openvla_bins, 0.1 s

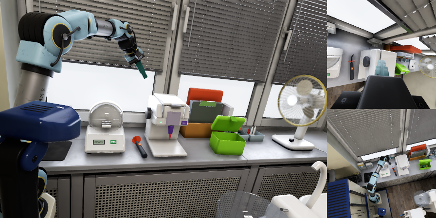R -95 -167 997, 33 65 69, 84 -54 10, 0. Camera 509, 14 -95 -29

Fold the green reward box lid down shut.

147 131 132 133 129 122 0
